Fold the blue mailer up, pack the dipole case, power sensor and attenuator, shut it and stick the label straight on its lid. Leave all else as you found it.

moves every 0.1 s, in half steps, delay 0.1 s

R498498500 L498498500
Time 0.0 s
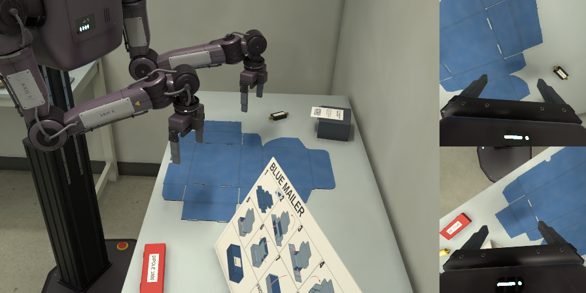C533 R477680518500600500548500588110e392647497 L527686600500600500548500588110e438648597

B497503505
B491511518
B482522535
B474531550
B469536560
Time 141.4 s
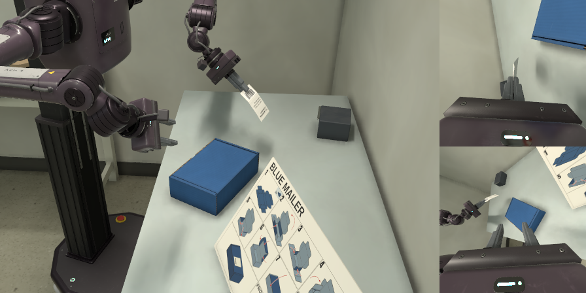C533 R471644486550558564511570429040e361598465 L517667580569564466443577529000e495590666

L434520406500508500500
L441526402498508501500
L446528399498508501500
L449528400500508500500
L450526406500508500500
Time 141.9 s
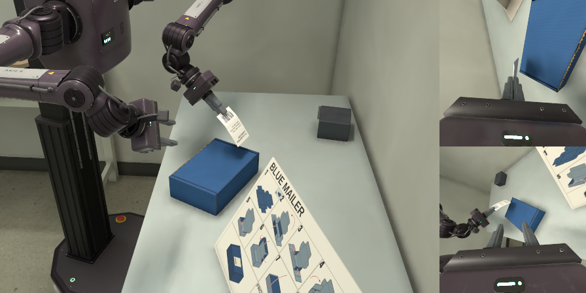C533 R471645486550558564511570429040e361597465 L500674552566564461445577533000e498601630

L466518436
L481508469
L492502493
L497500504500502500500
hold
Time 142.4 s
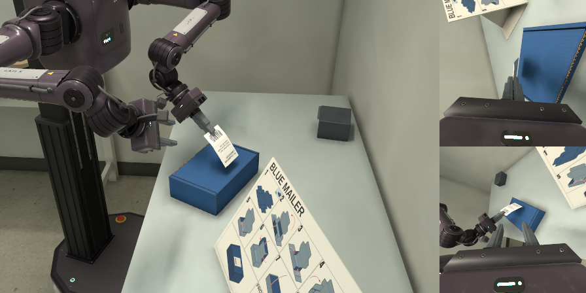C533 R471644486550558564511570429040e361597465 L494677539565564459446577534000e496604620

hold
L498512501
L498526501
L497530504
L496528505
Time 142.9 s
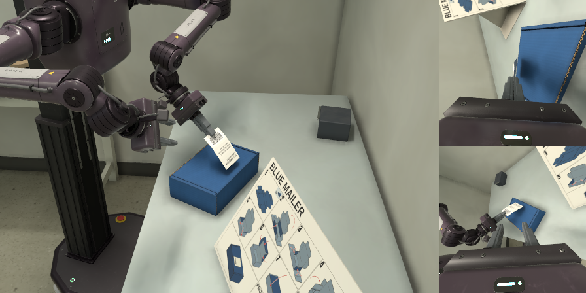C533 R471645486550558564511570429040e361598465 L494682539565564459446576535000e496606620

L490526507
L484522513
L482522514
L482524512
L483526511
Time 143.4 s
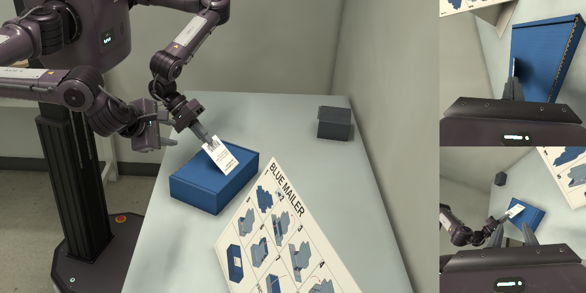C533 R471644486550558564511570429040e361597465 L491689541565564459446577535000e495609619

L485526510
L489526508
L491528509
L494530506
L495528503500500500516
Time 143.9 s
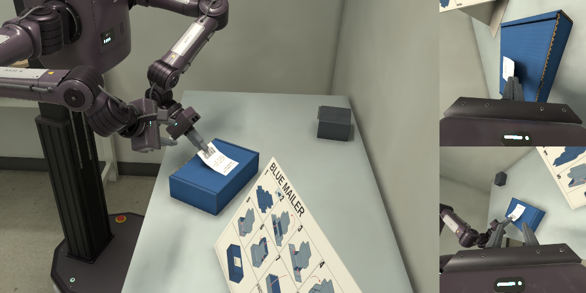C533 R471644486550558564511570429040e361598465 L488697543565564459446577535000e494612616

L496516502
hold
hold
hold
hold
